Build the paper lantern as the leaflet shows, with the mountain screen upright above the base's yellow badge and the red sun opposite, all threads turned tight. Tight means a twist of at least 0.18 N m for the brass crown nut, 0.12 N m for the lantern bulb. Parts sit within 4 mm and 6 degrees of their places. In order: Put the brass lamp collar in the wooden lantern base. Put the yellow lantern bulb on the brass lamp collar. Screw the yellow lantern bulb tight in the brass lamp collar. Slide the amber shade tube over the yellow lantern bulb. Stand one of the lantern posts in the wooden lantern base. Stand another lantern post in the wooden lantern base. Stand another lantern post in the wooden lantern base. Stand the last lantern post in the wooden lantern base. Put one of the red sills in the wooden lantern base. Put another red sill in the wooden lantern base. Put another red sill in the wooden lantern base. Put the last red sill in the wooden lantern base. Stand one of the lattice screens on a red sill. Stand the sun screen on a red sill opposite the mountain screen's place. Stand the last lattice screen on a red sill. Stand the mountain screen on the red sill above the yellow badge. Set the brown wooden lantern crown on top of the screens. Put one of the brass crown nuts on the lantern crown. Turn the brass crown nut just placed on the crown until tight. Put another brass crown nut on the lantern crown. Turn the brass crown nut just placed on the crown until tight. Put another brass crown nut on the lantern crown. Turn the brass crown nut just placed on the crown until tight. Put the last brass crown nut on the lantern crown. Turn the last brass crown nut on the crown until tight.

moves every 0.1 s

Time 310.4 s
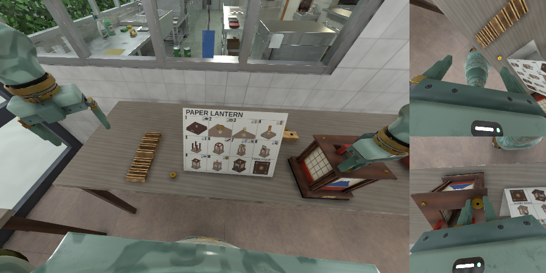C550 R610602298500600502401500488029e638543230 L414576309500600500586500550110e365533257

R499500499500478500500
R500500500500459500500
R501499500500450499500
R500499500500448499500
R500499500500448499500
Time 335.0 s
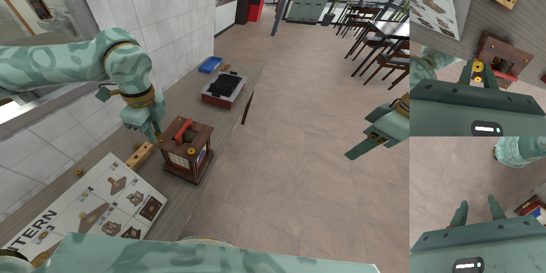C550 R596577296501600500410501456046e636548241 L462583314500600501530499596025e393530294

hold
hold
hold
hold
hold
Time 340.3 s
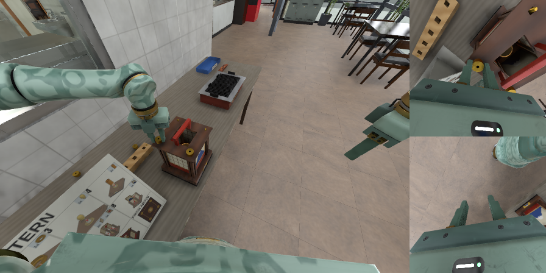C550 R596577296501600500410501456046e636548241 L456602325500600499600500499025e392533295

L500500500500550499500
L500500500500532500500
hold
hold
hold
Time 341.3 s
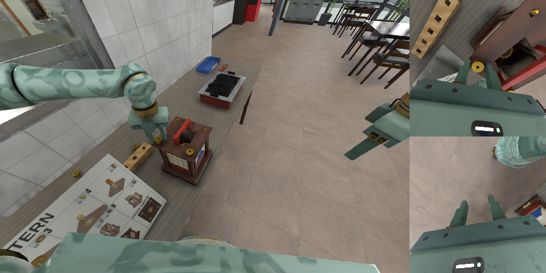C550 R596577296501600500410501456046e636548241 L456602325500600499598500522034e392534295

L500500500500448501500
L500500500501448501500
L500499499501448500500
L500499499500449500500
L500499500500449501500
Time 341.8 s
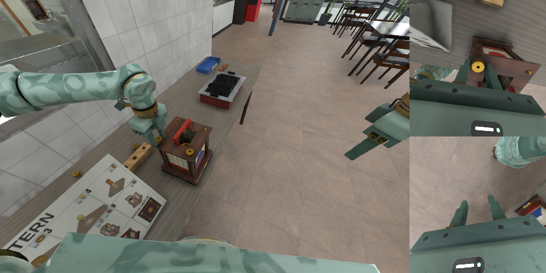C550 R596577296501600500410501456046e636548241 L456602325500600499545501590034e391539295

L500500500500448501500
L500500500500448500500
L500500499500448501500
L500500499500448501500
L501500500500449501500
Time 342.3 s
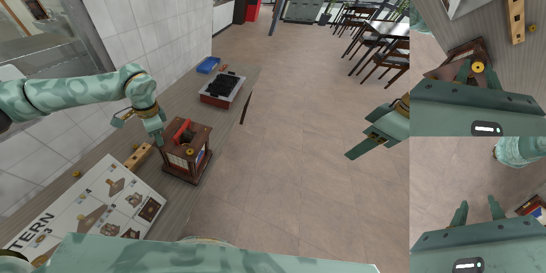C550 R596577296501600500410501456046e636548241 L456602325500600499442501581034e391544294

L500499500500449501500
L500499499500449501500
L500500499501448501500
L500500500501448501500e502516499
L500500500500448500500
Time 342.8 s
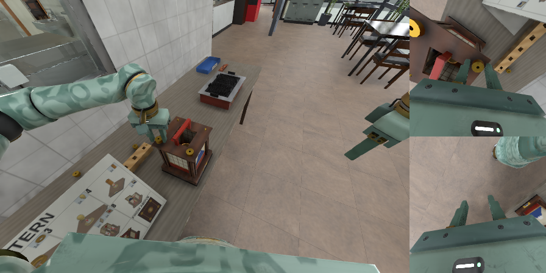C550 R596577296501600500410501456046e636548241 L456602325500600499400500497034e392550294

L500500499500448500500
L500500499500449501500
L500500500500449501500
L500500500500448501500
L500500499499448501500
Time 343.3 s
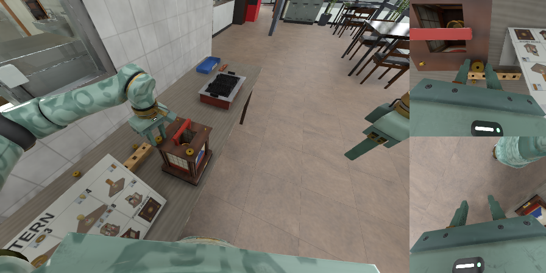C550 R596577296501600500410501456046e636548241 L456602325500600499448500415034e393557293

L500499499499449501500e502506500
L500499500500449501500
L500500500500448501500e501502500
L500500499500448501500
L500499500500452501500
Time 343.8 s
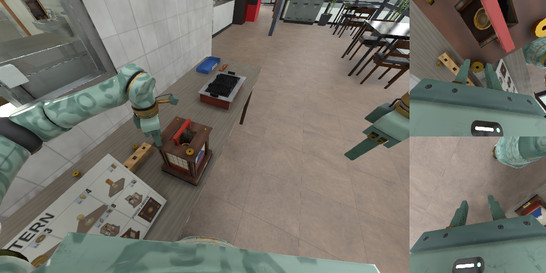C550 R596577296501600500410501456046e636548241 L456602325500600499542499409034e394560293

L500500499500470500500
hold
hold
hold
L500499500500500500483
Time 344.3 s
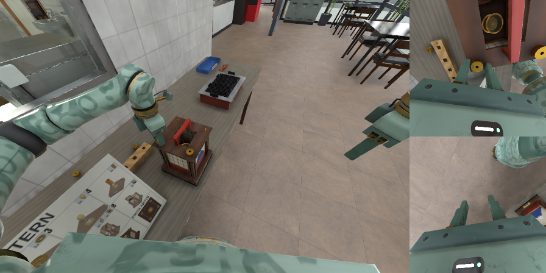C550 R596577296501600500410501456046e636548241 L456602325500600499564499423034e394562293

hold
hold
hold
L500500500500512500500
L500500500500534500500
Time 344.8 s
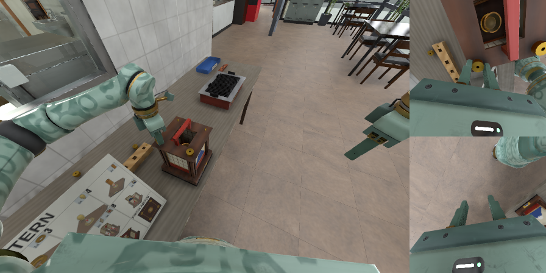C550 R596577296501600500410501456046e636548241 L456602325500600499559499419026e394562293

L500500499500548499500
L500500499500552499500
L500501500500553499500
L500501500500553499500
L499501499500553499500
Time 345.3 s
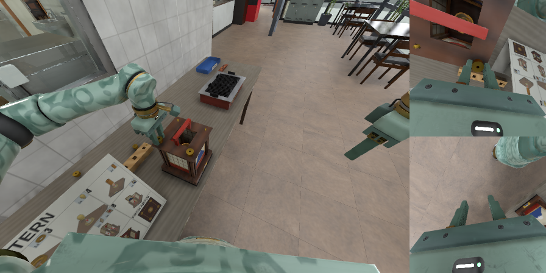C550 R596577296501600500410501456046e636548241 L456602325500600499458499409026e393555294

L499501500500553499500
L500501500500553499500
L500501500500553499500
L500501500501553499500
L500501500501553499500
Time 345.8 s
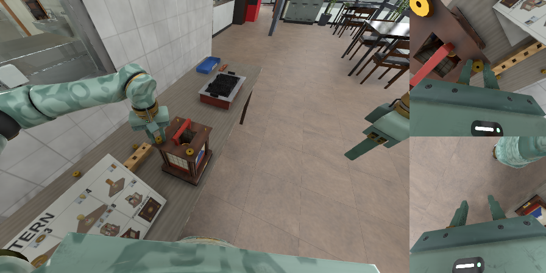C550 R596577296501600500410501456046e636548241 L456602325500600499401500487026e392548294

L500500499500553499500
L500500499500553499500
L500500500500553499500
L500500500500553499500
L500500500500553499500
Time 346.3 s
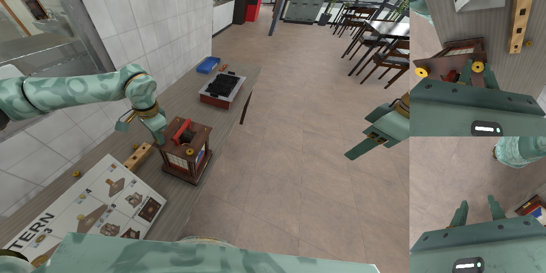C550 R596577296501600500410501456046e636548241 L456602325500600499436500577026e392542295

L500500500500553499500
L500500499499552499500
L500500499499553499500
L500500499500553499500
L500500500500553499500
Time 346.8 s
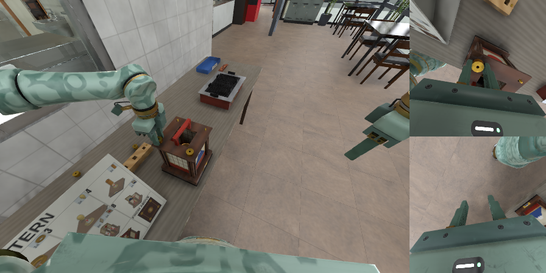C550 R596577296501600500410501456046e636548241 L456602325500600499531501595026e392537295

L500500500500553499500
L500500500500553500500
L499500500500554500500
L499500500500553499500
L499500500500552499500
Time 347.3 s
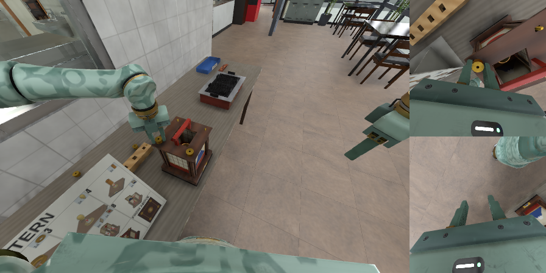C550 R596577296501600500410501456046e636548241 L456602325500600499594500534026e392532295

L500500500500553500500
L500500500500541500500
L500500500500519500500
L500500499500505500500
L500500499500501500490
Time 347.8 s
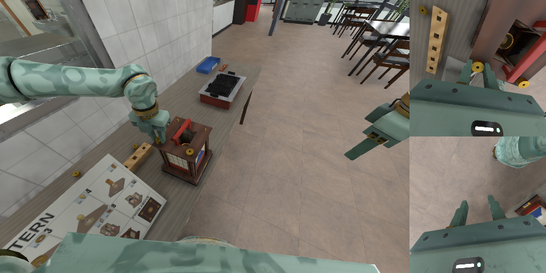C550 R596577296501600500410501456046e636548241 L456602325500600499597500477025e393530295

hold
hold
hold
hold
L500500500500478500511
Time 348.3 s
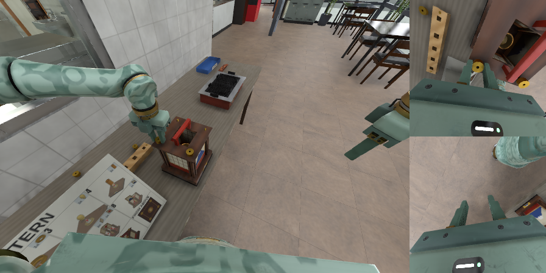C550 R596577296501600500410501456046e636548241 L456602325500600499598500482024e393530295

L500500500500455500500
L500500500500448501500
L499499500500448501500
L500499499500448500500
L500499499501448500500
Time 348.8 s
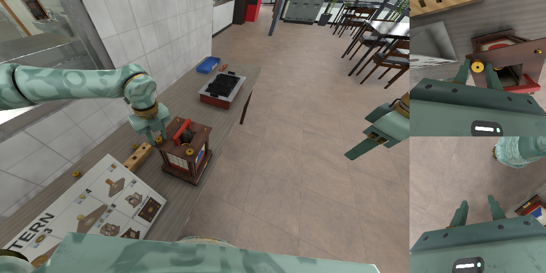C550 R596577296501600500410501456046e636548241 L456602325500600499570501571035e392534295

L500500499500448501500
L500500500500447501500
L500500500500447501500
L500499500500448501500
L500499499501448500500
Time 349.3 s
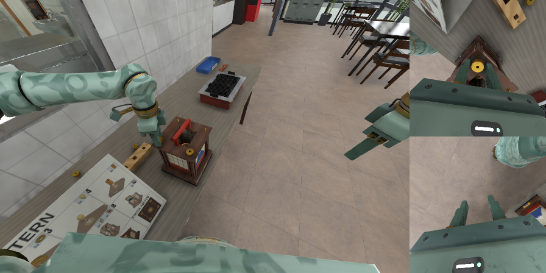C550 R596577296501600500410501456046e636548241 L456602325500600499478501598035e392539295

L500500499501448500500
L500500499500448501500
L500500500500448501500
L500500500500448501500
L500499500500448501500
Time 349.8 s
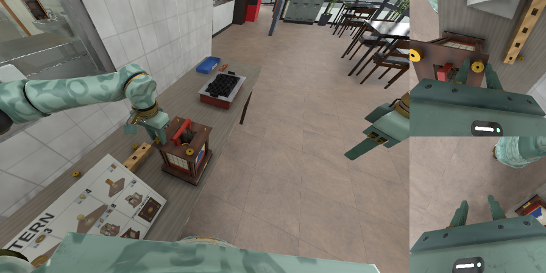C550 R596577296501600500410501456046e636548241 L456602325500600499406500535035e391544294

L500499500500448501500
L500500499500448500500
L500500499500448500500
L500500500500447501500
L500500500500447501500
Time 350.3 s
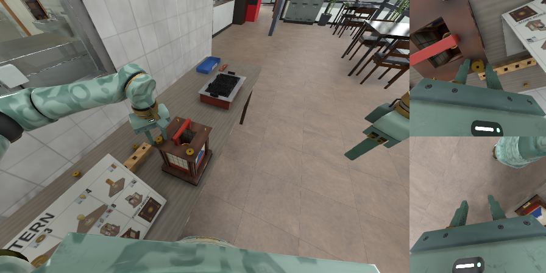C550 R596577296501600500410501456046e636548241 L456602325500600499414500449035e392550294

L500500499500448501500
L500500499500448501500
L500499500500448501500
L500499500500448501500
L500500499500448501500
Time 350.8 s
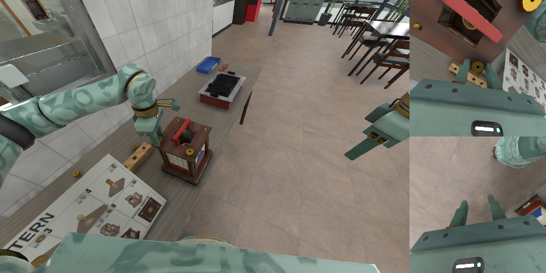C550 R596577296501600500410501456046e636548241 L456602325500600499496499400035e393556293

L500500499500448501500
L500500499500448500500
L500500500500448500500
L500500500499451501500
L500500500500469501500
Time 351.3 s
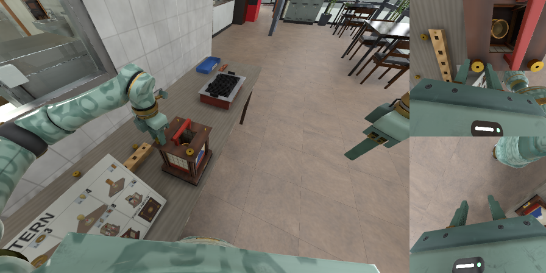C550 R596577296501600500410501456046e636548241 L456602325500600499584499445035e394563293

hold
L500499499500499500500
hold
L500500500500501500482
L500500500
L500500499500500500500
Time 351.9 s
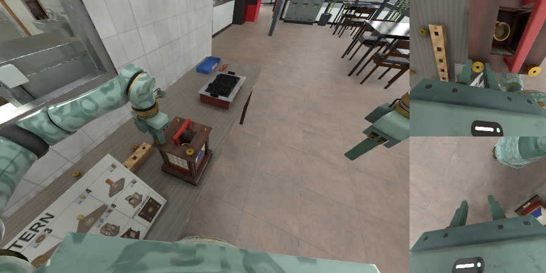C550 R596577296501600500410501456046e636548241 L456602325500600499585500448026e395563293

hold
L500500500500504500500
L500500500500522500500
L500500500500541499500
L500500499500550499500
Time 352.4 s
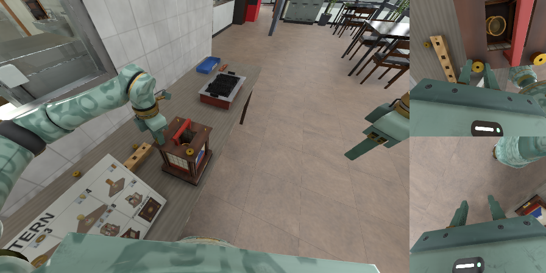C550 R596577296501600500410501456046e636548241 L456602325500600499564499424026e394561293

L500500499500552499500
L500500500500552499500
L500500500500552499500
L499500500500552499500
L499500500500552499500
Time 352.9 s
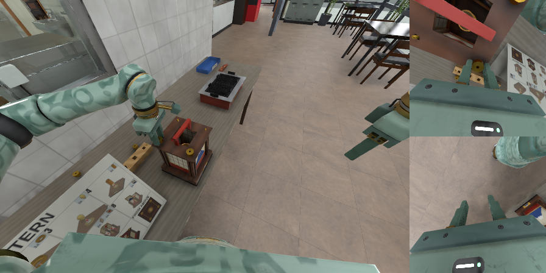C550 R596577296501600500410501456046e636548241 L457602325500600499481499402026e392554294

L500500500500551499500
L500500500501552499500
L500500500501552499500
L499500500501552499500
L499500500500552499500
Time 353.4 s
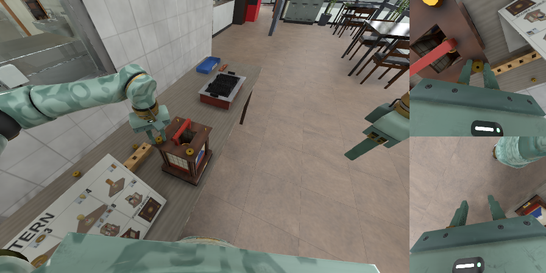C550 R596577296501600500410501456046e636548241 L456602325500600499404500470026e391547294

L500500500500552499500
L500500500500551499500
L500500500500552499500
L500500499500552499500
L500500499500552499500
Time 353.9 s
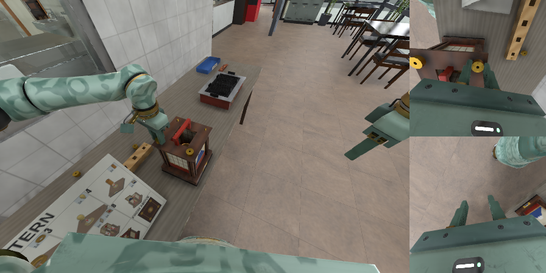C550 R596577296501600500410501456046e636548241 L456603325499600499422500563026e392542295

L500500500500552498500
L500500500500551498500
L500500499500552499500
L500500499500552499500
L500500500499552499500
